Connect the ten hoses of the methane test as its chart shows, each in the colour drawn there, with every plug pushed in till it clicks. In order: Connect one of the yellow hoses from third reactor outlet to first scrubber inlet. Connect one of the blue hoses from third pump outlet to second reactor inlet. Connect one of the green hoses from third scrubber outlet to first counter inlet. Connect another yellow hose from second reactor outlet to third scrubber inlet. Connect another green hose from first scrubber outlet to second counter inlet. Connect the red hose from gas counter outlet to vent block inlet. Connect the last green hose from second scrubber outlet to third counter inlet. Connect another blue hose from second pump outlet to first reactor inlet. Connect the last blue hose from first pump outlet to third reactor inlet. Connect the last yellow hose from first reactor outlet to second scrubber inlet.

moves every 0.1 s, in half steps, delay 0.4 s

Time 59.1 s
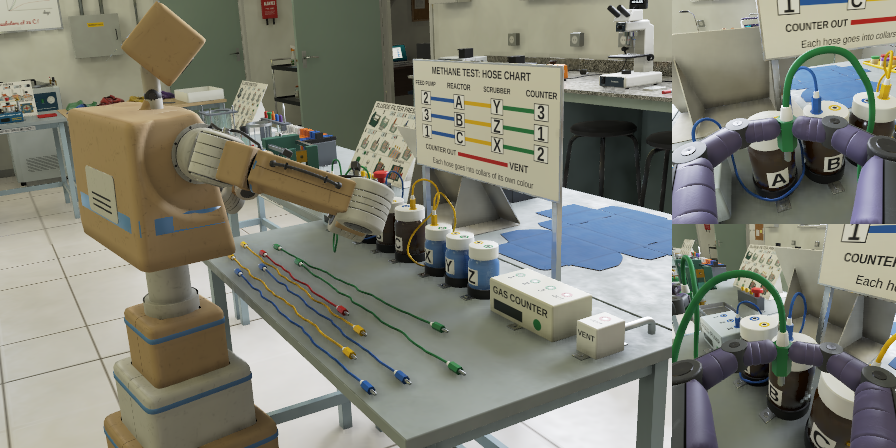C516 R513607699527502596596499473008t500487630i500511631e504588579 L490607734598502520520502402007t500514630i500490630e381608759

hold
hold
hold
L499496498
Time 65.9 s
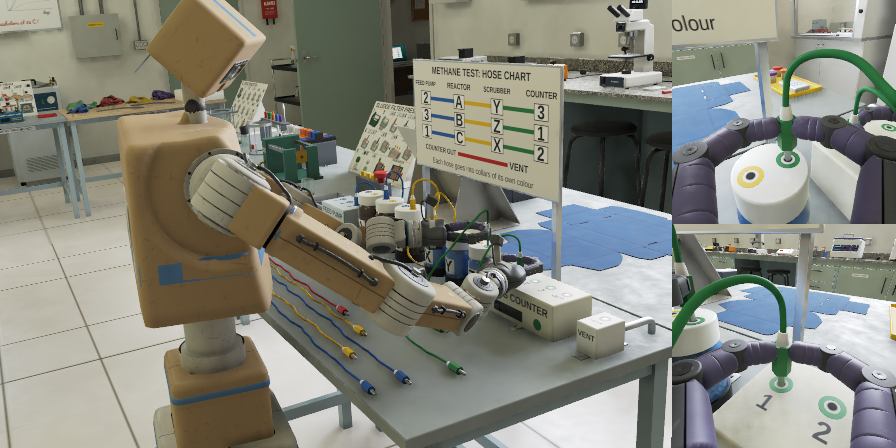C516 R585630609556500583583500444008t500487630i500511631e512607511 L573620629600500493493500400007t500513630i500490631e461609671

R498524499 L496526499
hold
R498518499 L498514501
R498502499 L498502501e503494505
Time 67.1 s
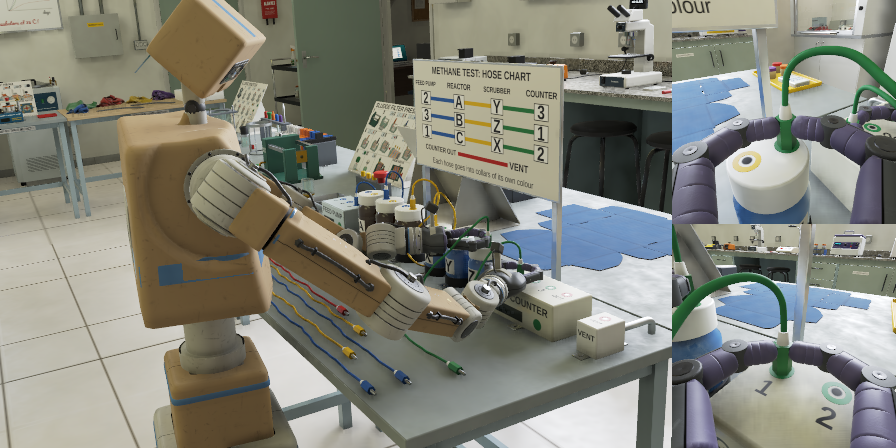C516 R585634609556500583583500444007t500487630i500511631e511609513 L573624629600500493493500400007t500513630i500490631e461610670

Rt500499500i500501500 Lt500501500i500499500
Rt500497500i500503500 L498494501t500503500i500497500
R498494499t500494500i500505500 Lt500505500i500495500
Rt500489501i500511499 Lt500511500i500488499
Rt500494500i500509499 Lt500508499i500490499
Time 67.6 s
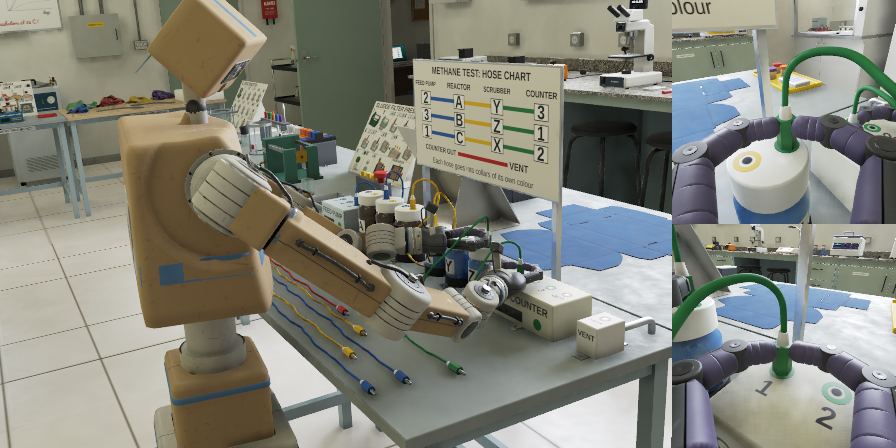C516 R585633609556500583583500444008t500487630i500511631e511609512 L573624629600500493493500400007t500514631i500490632e461610670

Ri500505499 Lt500503499i500494499
hold
Lt500498500
hold
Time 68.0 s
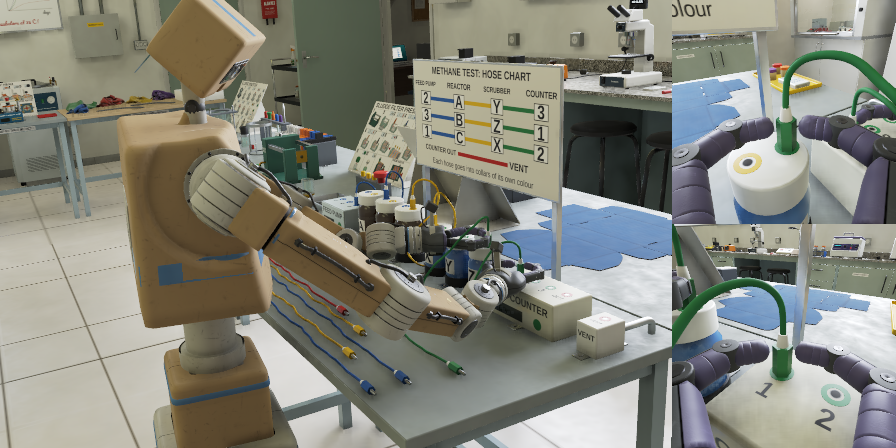C516 R585633609556500583583500444023t500479631i500518631e511609512 L573623629600500493493500400022t500521631i500482631e461610670

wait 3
L496496499
R495496495 L492496500
R491496490 L488498501
R485496483 L478496502
R479494475 L465494501
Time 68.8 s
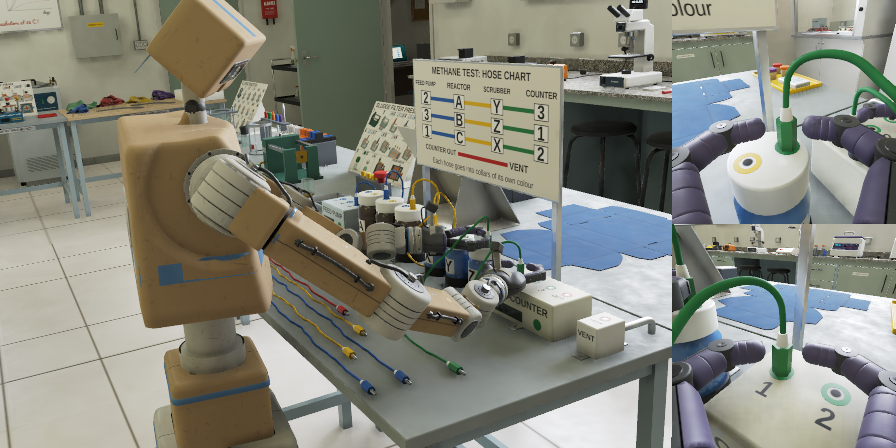C516 R585633609556500583583500444027t500478630i500521630e511609512 L573624629600500493493500400027t500522630i500479631e461610670

R473492460498498499500 L451494503502502499500
R470488450493496498500 L444494507504506501500
R472488443485492498500 L439494512509512504500e470484560
R476484440479488497500 L440494516516516506500
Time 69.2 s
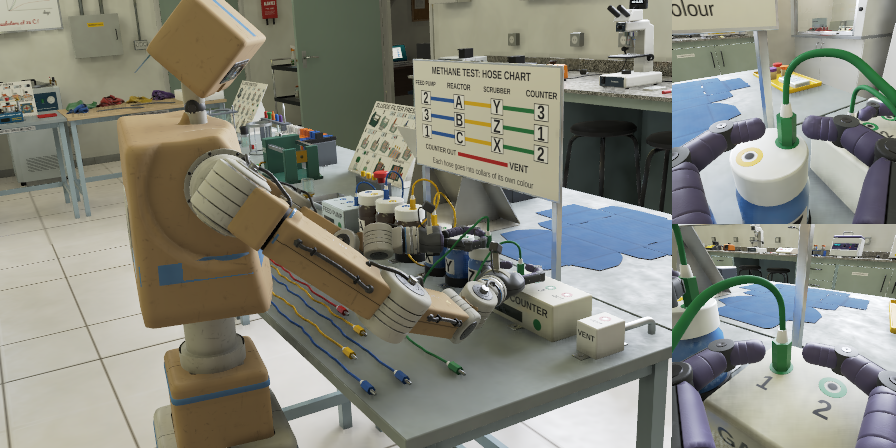C516 R584633607556500583583500444027t500478630i500521630e510609509 L570623630600500493493500400027t500522630i500479631e460611671

R480480439472486495500 L442494522521520509500
R481480439467484494500e517428431 L444496523525524510500
R483480436464482495500 L444496523526528512500
R483480436464480497500 L446496523526528512500
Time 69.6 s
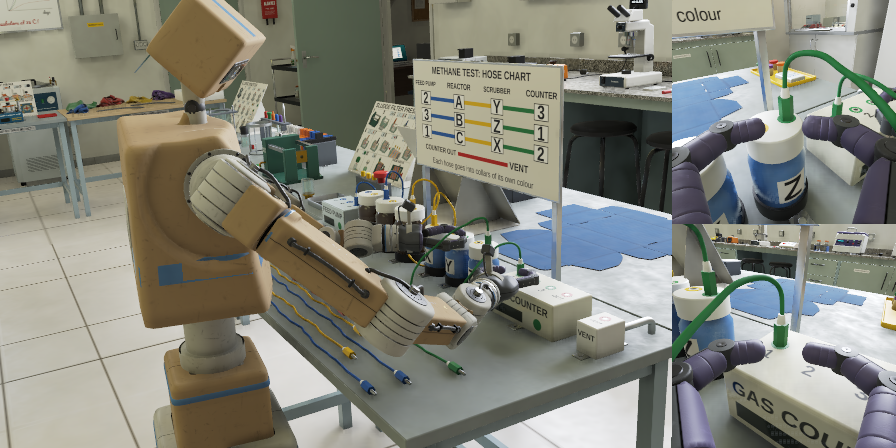C516 R578632597554505584584496446026t500478630i500521630e510607494 L559623631599502489488504401026t500522630i500479631e453610681

R483480436464482497500 L444496523526528512500
R481480439464482497500 L444496523526526512500
R481478439465482495500 L446496523526526512500
R483480438464482495500 L446496523526528512500e466434536
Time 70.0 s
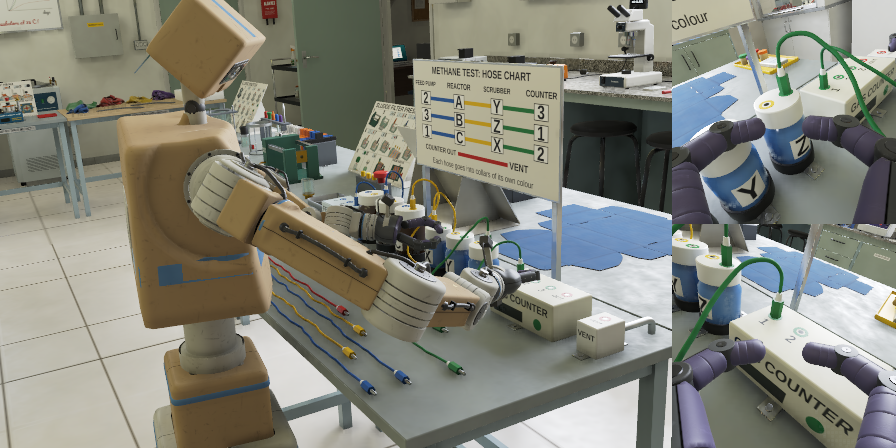C516 R573629583546523586589481458026t500478630i500521630e513593478 L547623635596513474471520406026t500522630i500479631e445601697

R484482440464482497500 L447496525524526512500e468436529
R483484443465484499500 L449498526525524514500
R482488447465484501500 L454502531526522518500
R483496453468486503500 L458506538525518522500
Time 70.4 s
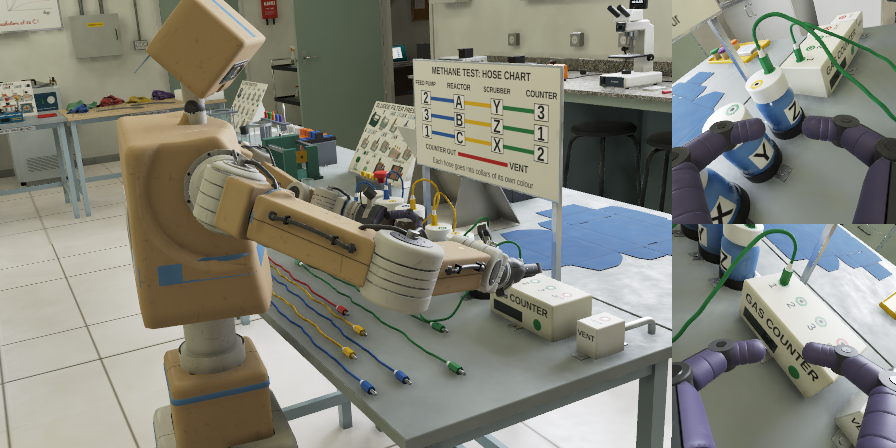C516 R569625569536544582592470476026t500478630i500521630e511579468 L534622640588527460452534419026t500522630i500479631e436588708

R483504459468490504500 L463508547524512529500
R482510465469494508500 L468512552525508531500
R481512468469494508500 L471512555525506533500
R481514468469494508500 L471512555525506533500
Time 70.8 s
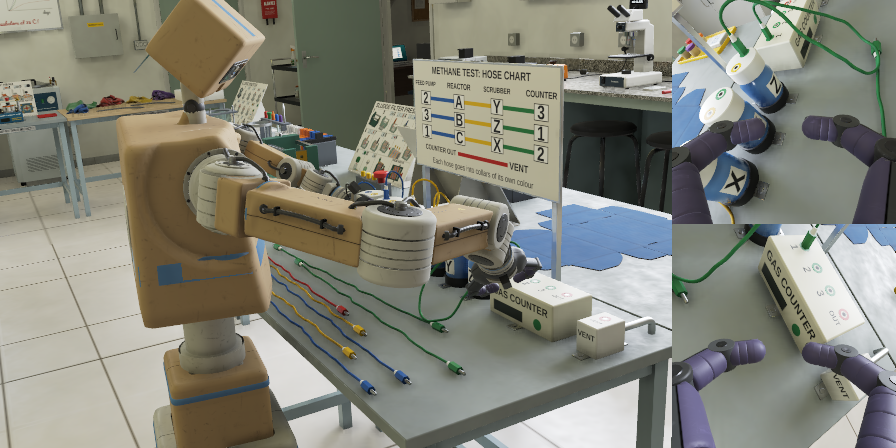C516 R565624557528563572593464496026t500478630i500521630e510569464 L523623645576543452436542436026t500522630i500479631e428576714

R481514468470496510500 L471514555525506533500
R481514468470496510500 L471514555525506533500
R482514470469494508500 L473512553525504533500
R480514470469494508500 L473512555527504532500e544466486
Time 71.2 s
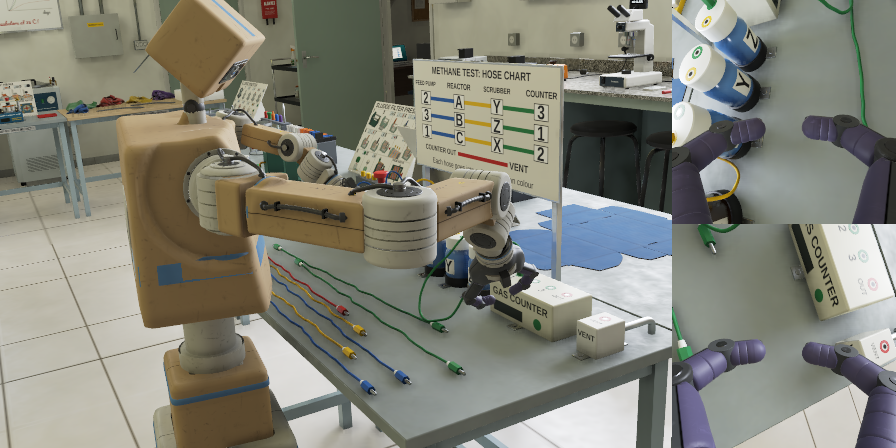C516 R561626548520579558595469509026t500478630i500521630e512564466 L516627656562566457423538448026t500522630i500479631e426567715

R480514470469494508500e522474536 L473514553525504533500
R479514468469494508500e520472536 L470512551525504533500
R481514468469494508500e519472540 L471514553527504532500
R482514470471496508500e517474541 L472514551525504531500
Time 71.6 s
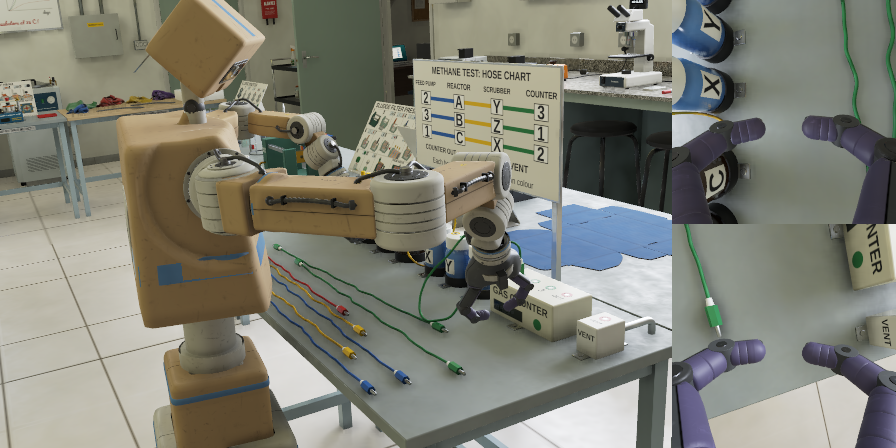C516 R557631540513591539596479519026t500478630i500521630e515560471 L509631668542585468414527458026t500522630i500479631e431562714

R482512472473496507500e515474541 L475512546522504529500e552472471
R483510476477496506500e512478538 L478510541521504525500e548466471
R487508481483498505500e508482531 L485506529517502518500e539474475
R493504488490498503500e506490523 L490502517511502510500e524486483
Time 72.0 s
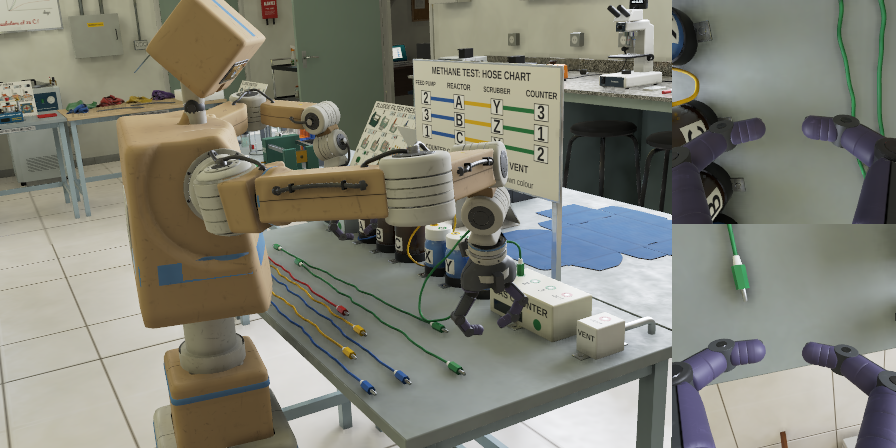C516 R553635533505598519596490527026t500478630i500521630e519555478 L503635680520597484407514465026t500522630i500479631e439556711

R497500495e504494515 L494498508505500505500
R496498499498500501500e503498512
hold
hold
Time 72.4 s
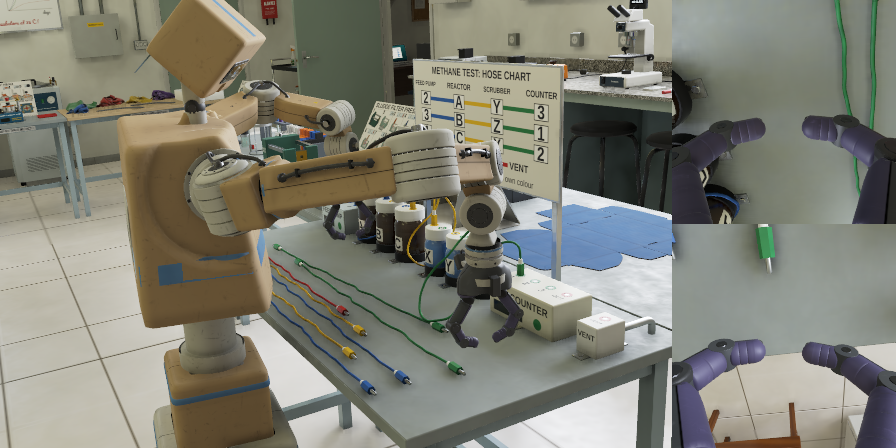C516 R550638527501600502595499530026t500478630i500521630e521550484 L498638689502600497405501469026t500522630i500479631e448551706

hold
hold
R498500499 L498500499
hold
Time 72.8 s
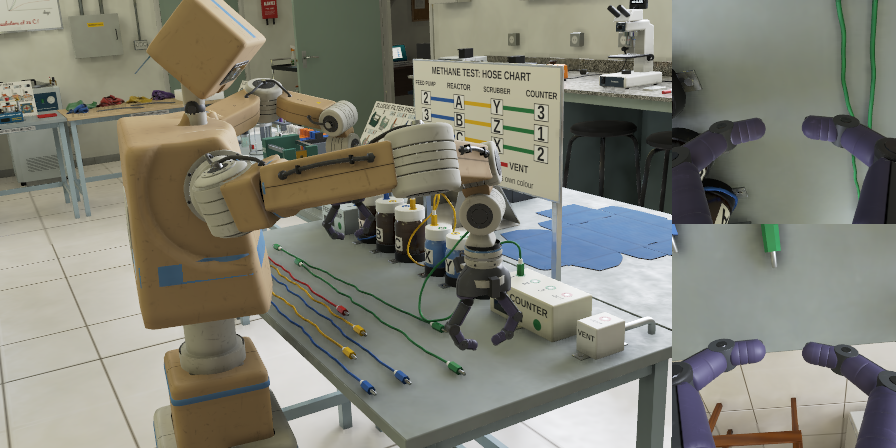C516 R549638527500600500595500530026t500478630i500521630e521549486 L497638690500600500405500469026t500522630i500479631e449550705

hold
hold
B499502500
L498498499 B496508502
B491517506
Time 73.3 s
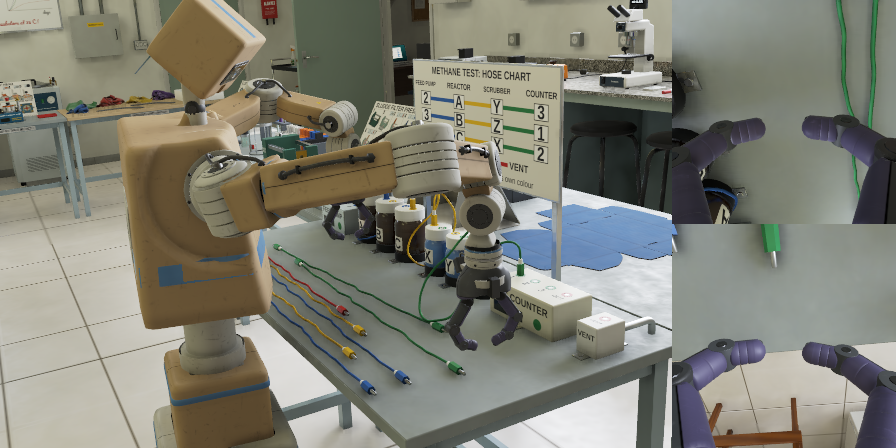C516 R550638527500600500595500530026t500478630i500521630e521549486 L497639690500600500405500469026t500522630i500479631e449550705

B486525508
B482533510
B479540513
B475546515
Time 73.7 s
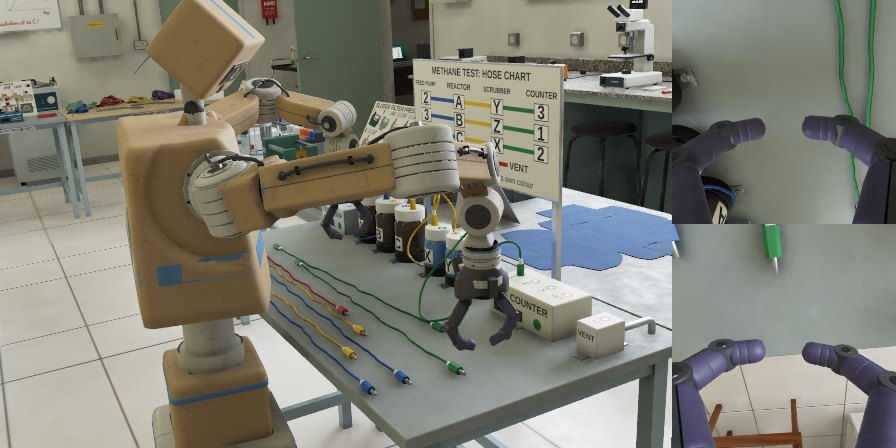C516 R548639529500600500595500531026t500478630i500521630e520549487 L495639692500600500405500468026t500522630i500479631e447550706

B473550516
B472552517
B471553517
B471554517
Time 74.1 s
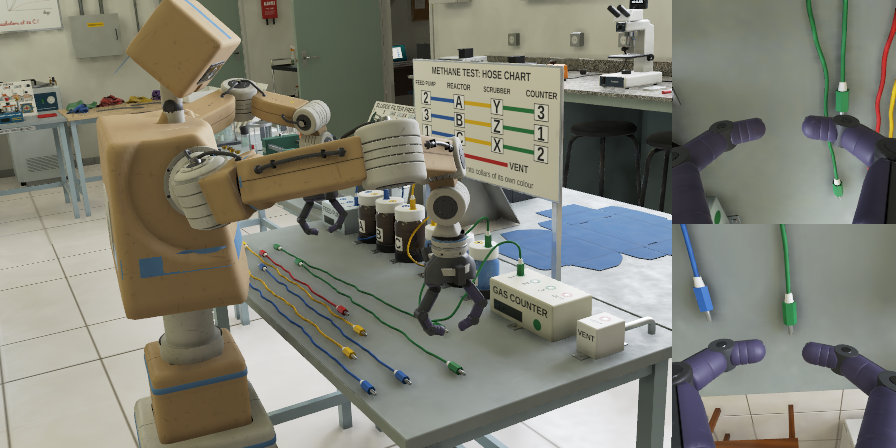C516 R537638546500600500594500534026t500478630i500521630e512549501 L478639707500600500406500465026t500522630i500479631e432550718

B473551516
B476545514
B478541513
B482533511
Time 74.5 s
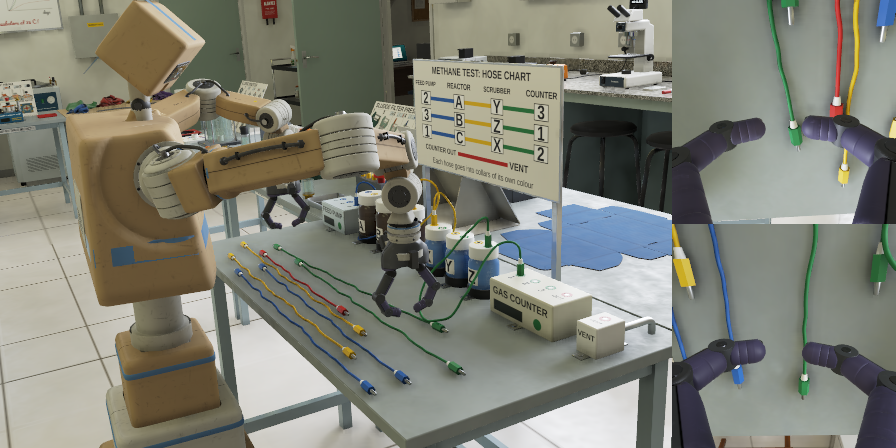C516 R519639569500600500592500539026t500478630i500521630e497549523 L452639727500600500408500460026t500522630i500479631e406550735

B486526508
B491517505
B496508503
hold
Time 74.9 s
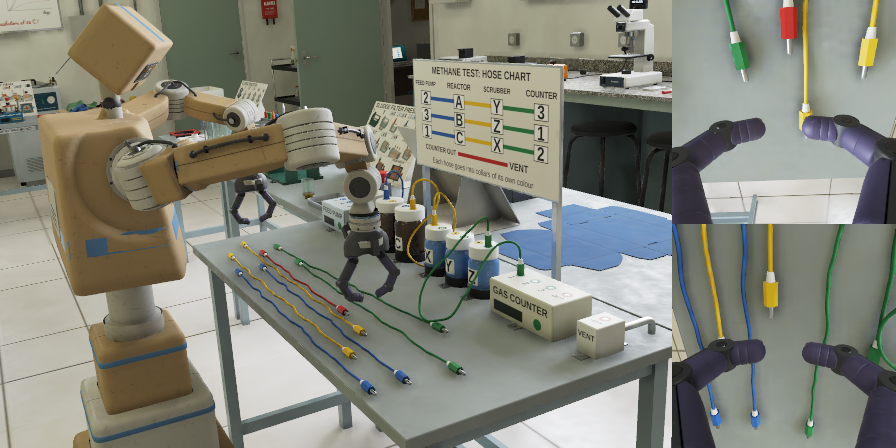C516 R503638589500600500590500543026t500478630i500521630e482549542 L430639744500600500410500456026t500522630i500479631e383550750

hold
hold
hold
R495506497 L497508497
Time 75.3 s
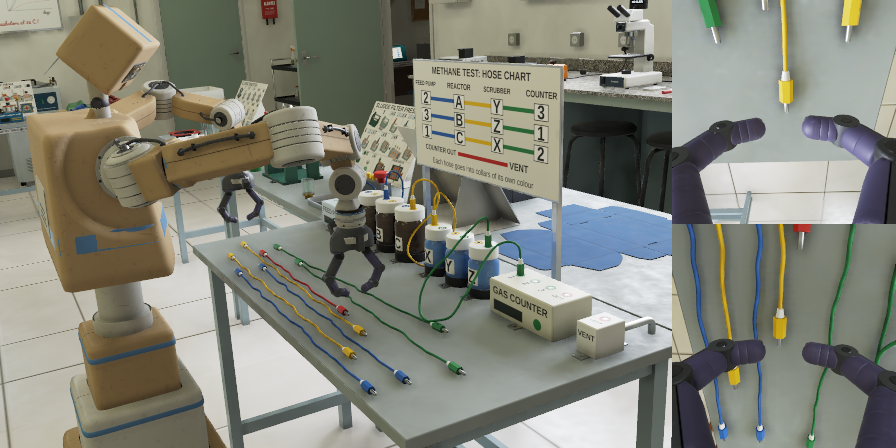C516 R498638595500600500590500544026t500478630i500521630e476550549 L422639749500600500411500455026t500522630i500479631e373550756

R497520495 L498520494
R498540492 L498538492500502500500
R495552491 L497552490500504500500
R496550493 L497552490
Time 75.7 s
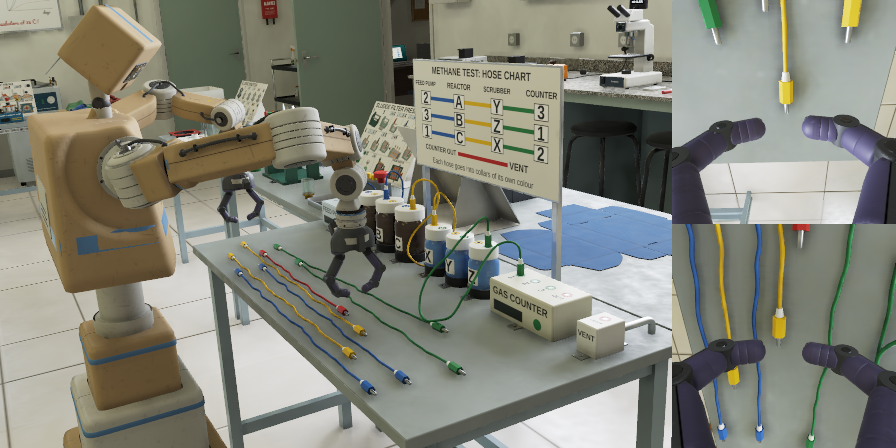C516 R498638594500600500590500544026t500478630i500521630e476549550 L423639748500600500411500455026t500522630i500479631e373550756

R496544493 L496544493
R497536495 L497536497
R497526497 L498526499
R498516499 L498516499
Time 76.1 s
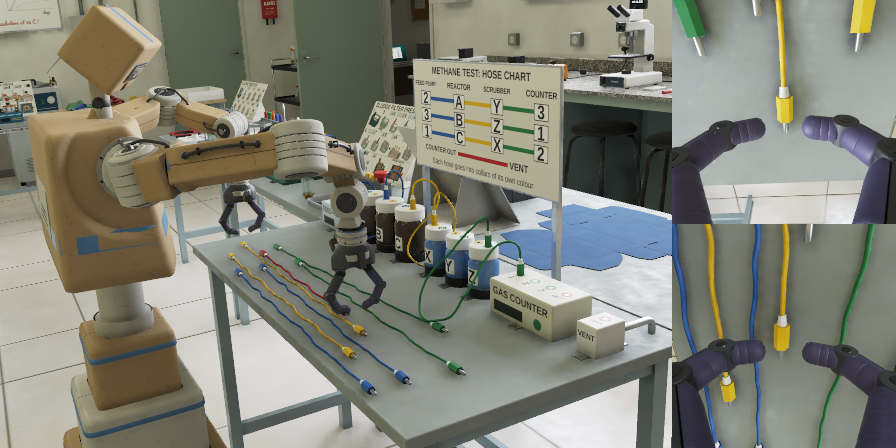C516 R498648593500600499590500544026t500478630i500521630e477554549 L423649747500600500410499457026t500522630i500479631e375555756

R498508501 L498508499
hold
hold
R498498499
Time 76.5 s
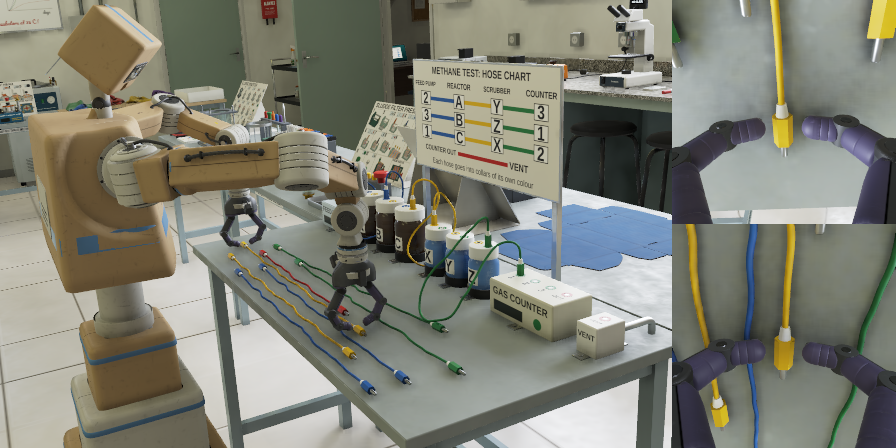C516 R498656592500600500590500544026t500478630i500521630e478559550 L422656746500600500410500457026t500522630i500479631e376560756

hold
hold
L498498499
R498496501
L496498501
R498496501
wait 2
Rt500505500i500495500 Lt500496500i500505500
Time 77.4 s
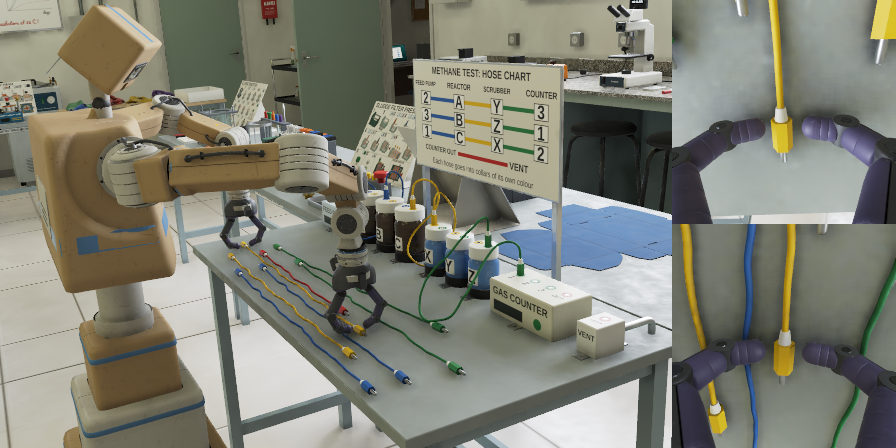C516 R498657592500600500590500544026t500478630i500521630e478560550 L422657746500600500410500457026t500522630i500479631e376561756

hold
Rt500505500 Lt500496500i500505500
Rt500503500i500495500 Lt500497500i500505500
Rt500502500i500495500 Lt500497500i500505500
Rt500502500i500495500 Lt500497500i500505500
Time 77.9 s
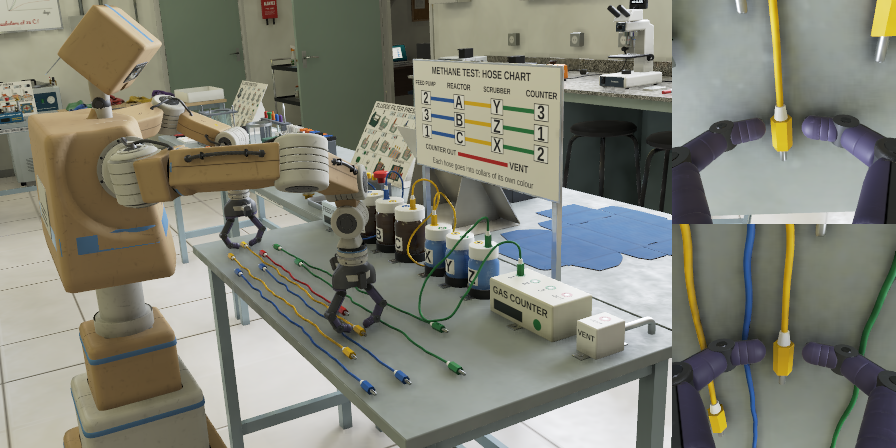C516 R498657593500600500590500544025t500479630i500521630e478560550 L422657747500600500410500457025t500521630i500479631e376561756

Rt500503500i500495500 Lt500497500i500505500
Rt500504500i500495500 Lt500501500i500501500
Rt500499500i500499500 Lt500498498i500505497
Rt500505496i500490494 Lt500497498i500507497
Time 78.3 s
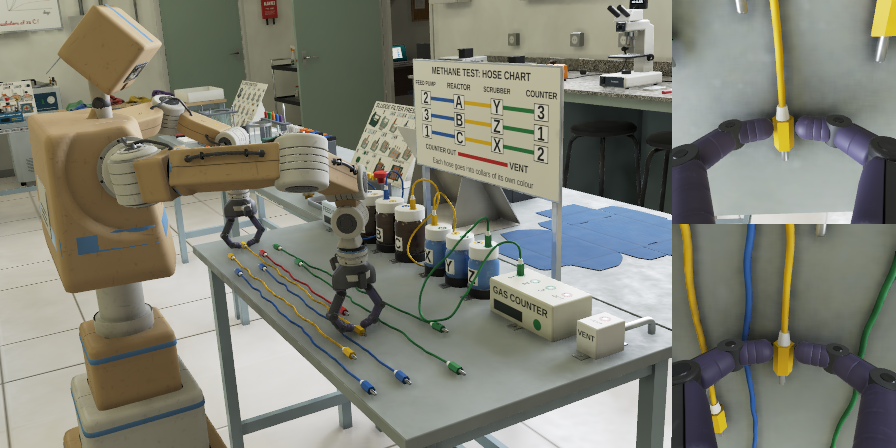C516 R498657593500600500590500544014t500484630i500514630e478560550 L422657747500600500410500457014t500516630i500485631e376561756

Rt500512491i500480486 Lt500496498i500506497
Rt500518487i500475479
Rt500517488i500475480
Rt500519488i500474480 Lt500496499i500505498
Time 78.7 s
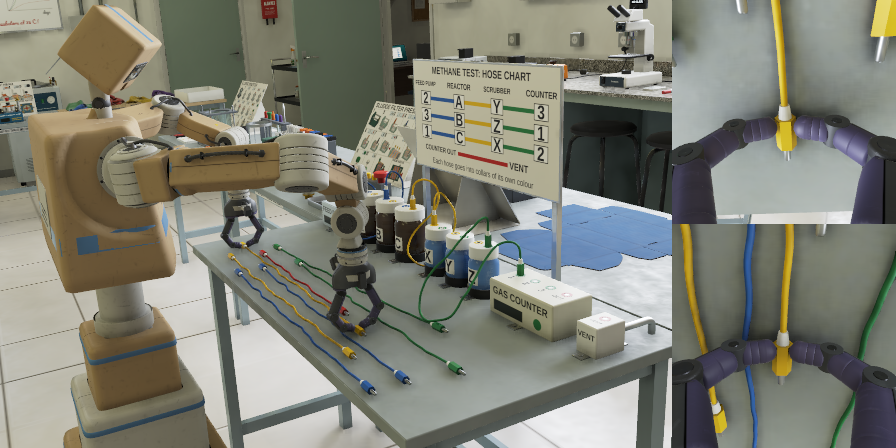C516 R498657593500600500590500544009t500486631i500512631e478560550 L422657747500600500410500457012t500516630i500488631e376561756

Lt500496498
Rt500518487 Lt500495498i500507497
hold
Lt500494497i500509496
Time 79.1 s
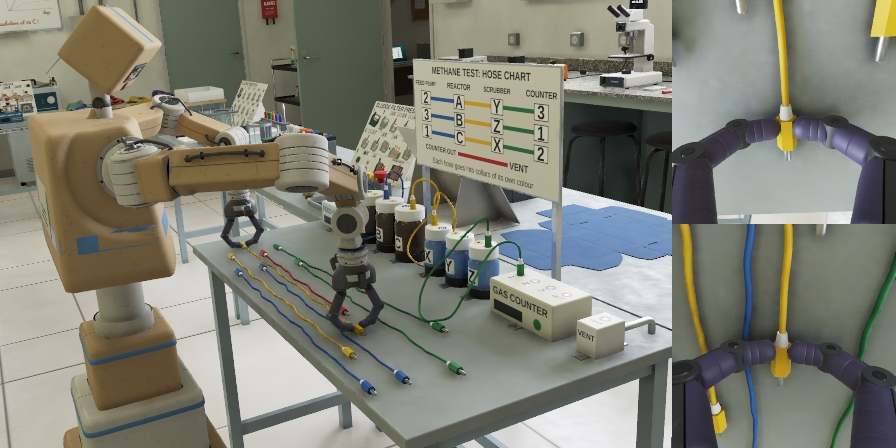C516 R498657593500600500590500544008t500486630i500511630e478560550 L422657747500600500410500457008t500514629i500490630e376561756

R496494501502500499500 L498494499
R497488503504500499500 L499488496499500498500t500493496i500511494
R495478505506500498500 L502476491496500493500
R492466510512502499500 L505464486493498489500t500492496i500512493
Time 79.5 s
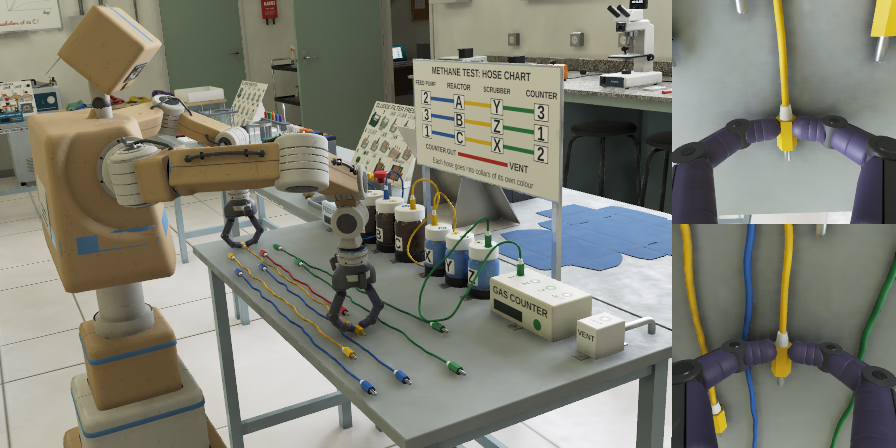C516 R498657593500600500590500544008t500487631i500511631e478560550 L422657747500600500410500457008t500514630i500490630e376561756

R492458517520502499500e491482467 L510456483491498484500t500491495i500513492e468482511
R496456522526504497500 L517454479487496476500e461484510
R497456526532506496500 L520458476483496474500i500515491
R496460530536506495500 L524460473480496470500
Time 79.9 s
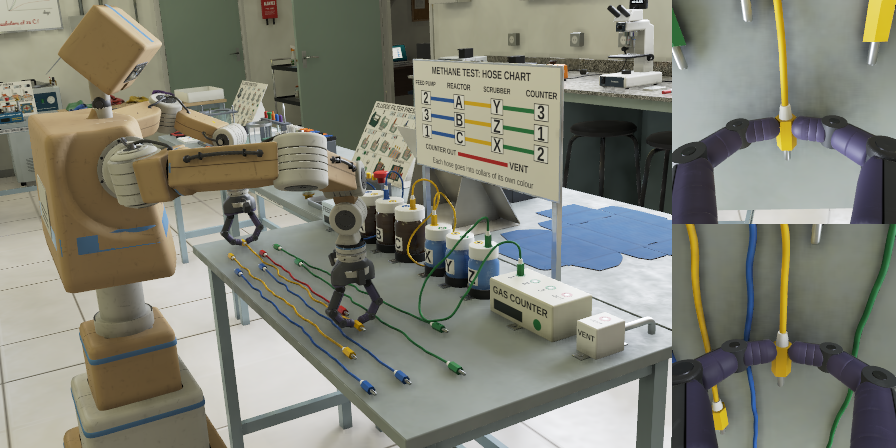C516 R497654594501600503590498544008t500487631i500511631e477559548 L423654745503600498410502457008t500514630i500490631e374560757

R498462532538504496500 L526462474481494468500t500490494i500516490
R499464533538504496500 L526464474480494466500
R498466532538504496500 L526466474479496466500t500489493i500517488
R498464532538506496500 L528464474479496466500
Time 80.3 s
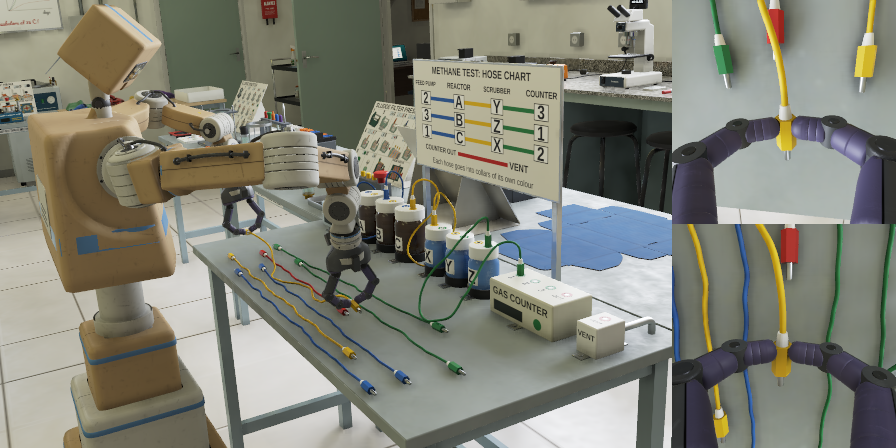C516 R497644600504597524591486539008t500487631i500511631e474556538 L428645740521597488413513453007t500513630i500489631e365557760

R498464532538506496500 L528464472480494466500t500488492i500519487
R498466532538504494500 L526466472480494466500
R498466532540504493500 L528466474479496466500t500487492i500520486
R498466532540506495500 L528464474480496466500
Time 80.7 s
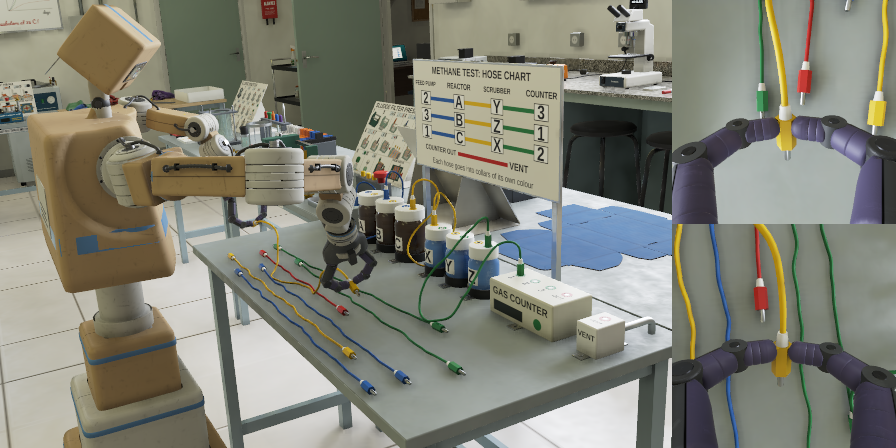C516 R497637608509586550592473530007t500487630i500511631e469560526 L435637734545586475420527447007t500513630i500489631e353560762

R498466532540506495500 L528464474480494466500t500486491i500521485
R498466532538506494500 L526466474480492466500i500522484
R498470530536510495500 L524472475482488470500
R499474527532518497500 L523476479483484474500t500485490i500523483
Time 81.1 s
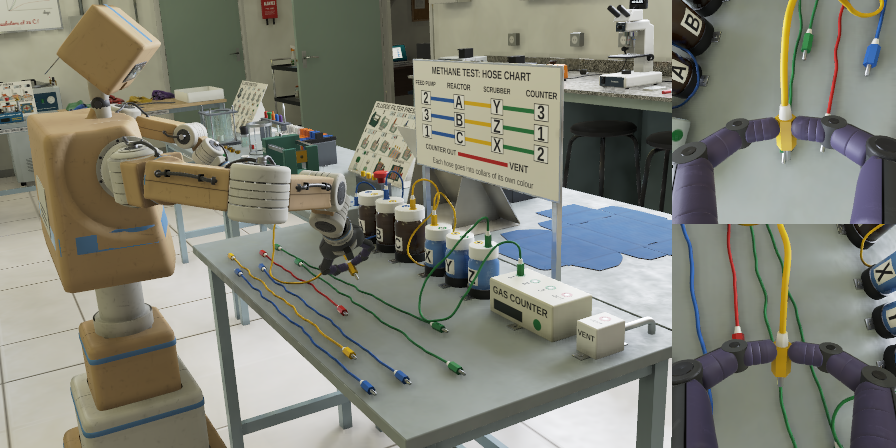C516 R497629616514568572591463517007t500487630i500511631e463564518 L442629728565568466430537439007t500513630i500489631e344564763

R503478520529524499500 L521478484485478475500i500524482
R503482518524528498500 L517482487486472479500
R502484516520532499500 L516484490487468483500t500484489i500525481
R504484515521534501500e513524519 L516486491488466485500e528528497
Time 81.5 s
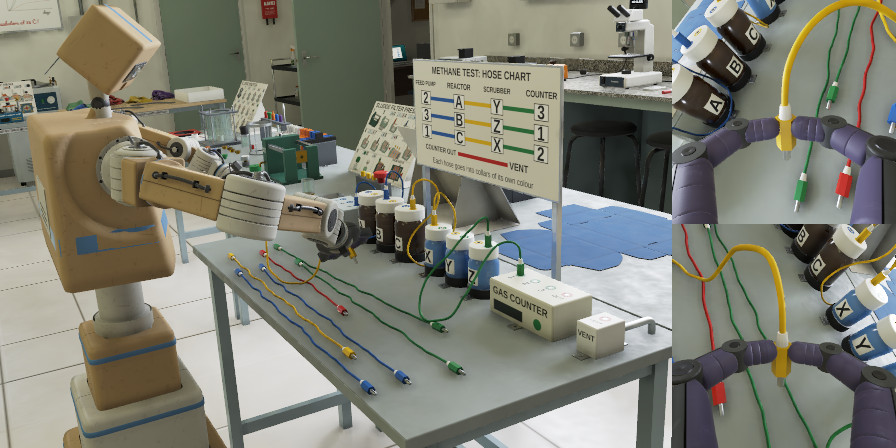C516 R497622623522546586590457500007t500487630i500511631e460568515 L448622723581546464444542429007t500513630i500489631e340569762

R506484515521534501500 L516486491488466485500t500483488i500526479e538534494
R506484515520534499500 L518484491488466485500
R504486515520534499500 L518484489487464483500
R505486517520534499500 L518484489490466484500
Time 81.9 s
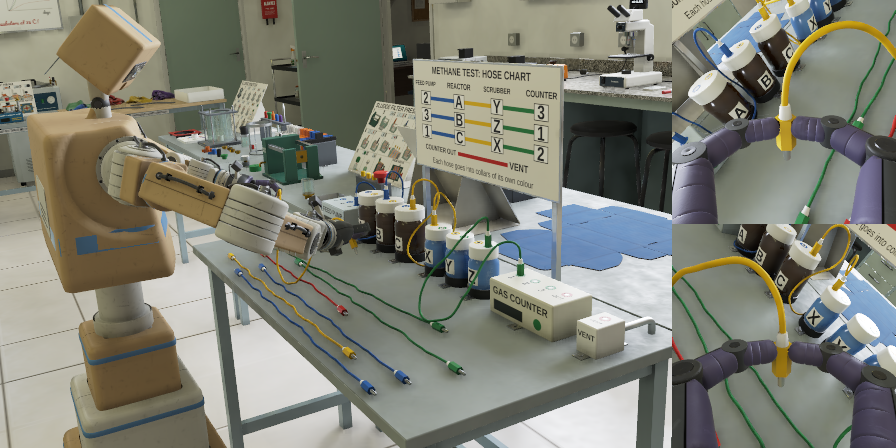C516 R499618627541531585587459473007t500487630i500511631e460573515 L453618721593531479467541415007t500513630i500489631e341574762

R505484517520534499500 L518484489490466484500
R505484517521534501500 L518484491487466483500
R505484519521534501500 L518484491487466483500
R503484520520536499500e475610600 L520484489490464484500e564610406
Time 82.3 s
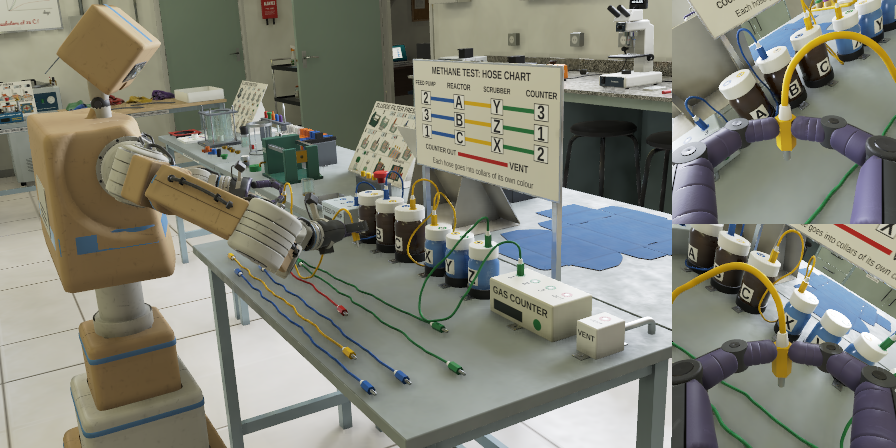C516 R501615630562520576577465447007t500487630i500511631e463581522 L457615720598520501494534406007t500513630i500489631e350583760

R505484519518536499500e451614604 L520484489490464484500e552612387
R505482517518536499500e429612606 L520482489489464482500e535608366
R505482517520536497500e411600607 L520482490489464482500e525592355
R507482517520538499500e403580609 L519482493490462484500e527566354
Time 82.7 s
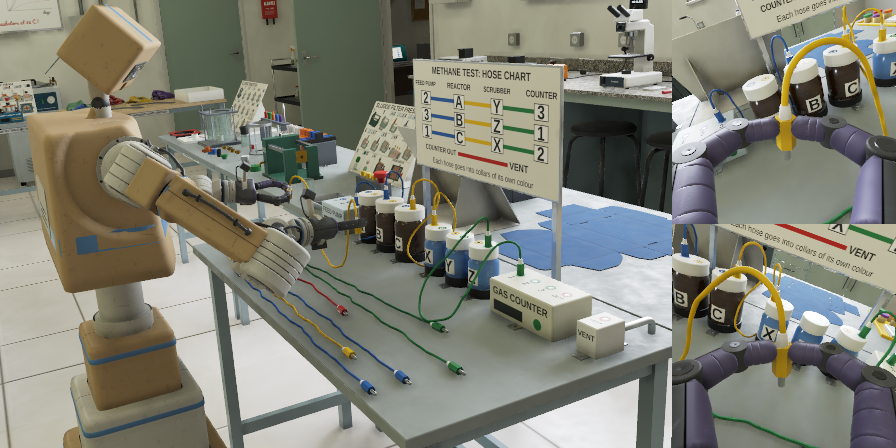C516 R503612634578510562562476425007t500487630i500511631e465598537 L461612719597510523520524405007t500513630i500489631e363601750

R508482514518536499500e413554606 L517482493490464486500e530540366
R506484515516532498500e428530596 L517484493490470486500e532520386
R503488512512524497500e449514574 L513486494493476489500e525506417
R500488508508516498500e467504548 L509488494496484493500e518500443
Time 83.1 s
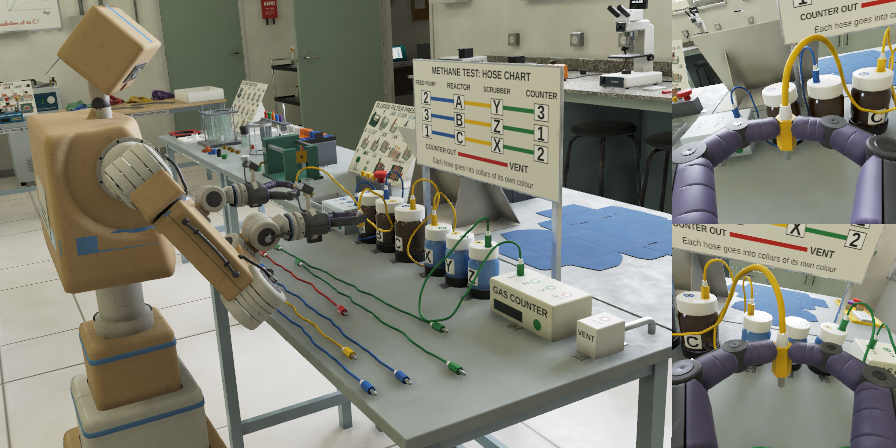C516 R505609637591504541541488409007t500487630i500511631e451621558 L466609717588504546546511412007t500513630i500489631e370623723

R499490504506508498500e483500527 L503490495498492494500e510498468
hold
L499496498
hold
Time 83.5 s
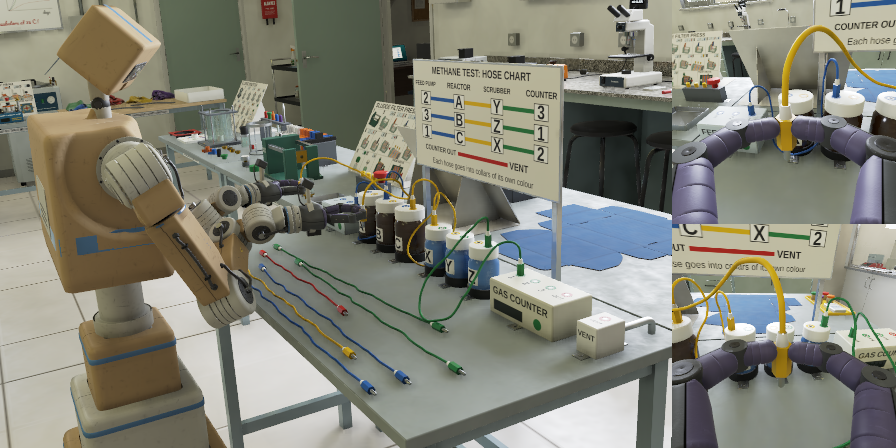C516 R507607640598501521521498402007t500487630i500511631e435629578 L469607717577501564564501423007t500513630i500489631e376629699

hold
hold
hold
L499496502
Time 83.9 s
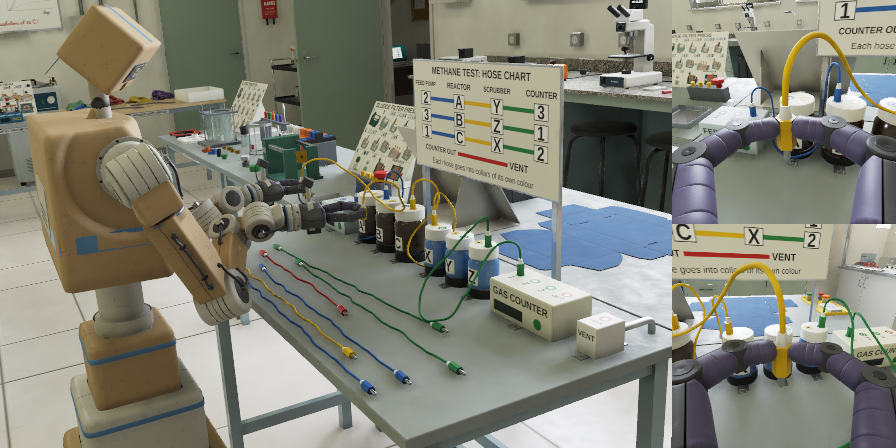C516 R507606640598500519519500402007t500487630i500511631e433629581 L469606716576500565565500424007t500513630i500489631e377629695

hold
L498496501
hold
hold
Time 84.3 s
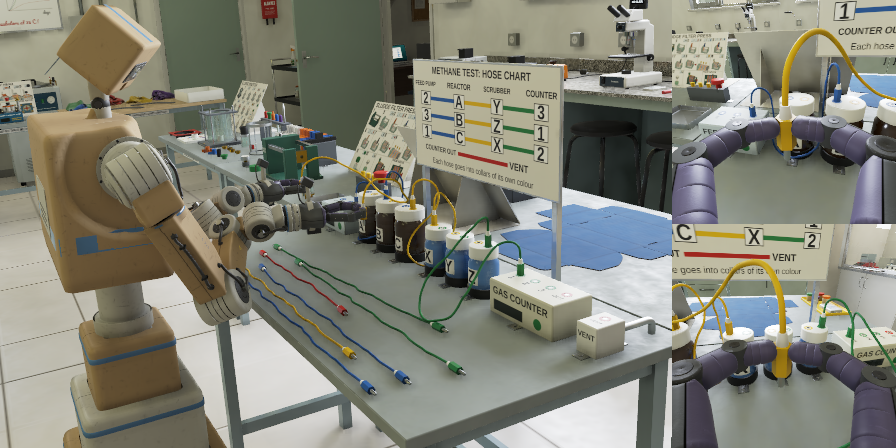C516 R507606640598500519519500402007t500487630i500511631e433629581 L470606716576500565565500424007t500513630i500489631e377629695

hold
hold
hold
hold
